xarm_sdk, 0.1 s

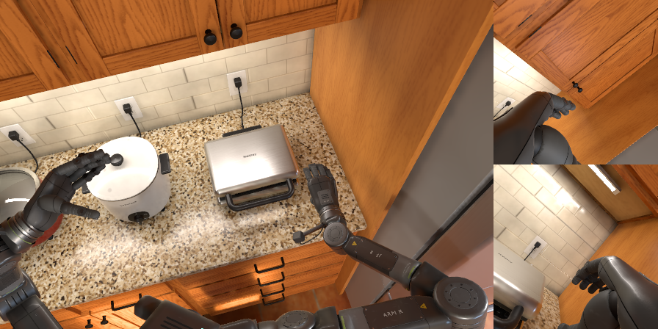R 434 -397 203, 70 -6 -72, 72 1 70, 60, tips 15 10 124, 21 84 125, 4 84 125, -13 85 121, -28 87 109. L 319 73 642, -18 -98 8, -98 17 -11, 96, tips 15 12 123, 21 -106 124, 4 -106 125, -13 -107 122, -28 -104 102. Camera -79 -167 1232, 52 -5 -85, -23 -97 -9
right.set_servo_cartesian([434.3, -397.0, 203.2, 135.8, 2.6, 88.1])
right.set_gripper_position(528)
right.move_thumb(14.6, 9.6, 124.4)
right.move_index(21.0, 84.1, 125.4)
right.move_middle(3.8, 84.4, 125.5)
right.move_ring(-12.7, 84.8, 121.3)
right.move_little(-27.5, 86.9, 109.0)
left.set_servo_cartesian([319.3, 72.6, 642.0, -55.6, -82.2, 135.2])
left.set_gripper_position(850)
left.move_thumb(15.0, 12.0, 123.1)
left.move_index(21.1, -105.6, 124.2)
left.move_middle(4.0, -106.2, 125.3)
left.move_ring(-12.6, -106.9, 121.5)
left.move_little(-28.1, -104.4, 102.2)

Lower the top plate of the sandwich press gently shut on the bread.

right.set_servo_cartesian([435.6, -396.5, 202.2, 135.8, 2.5, 88.1])
right.set_gripper_position(532)
right.move_thumb(14.7, 10.2, 124.4)
right.move_index(21.0, 84.3, 125.3)
right.move_middle(3.9, 83.7, 125.5)
right.move_ring(-12.6, 85.0, 121.3)
right.move_little(-27.5, 86.4, 109.1)
left.set_servo_cartesian([319.2, 72.7, 642.0, -55.3, -82.2, 134.9])
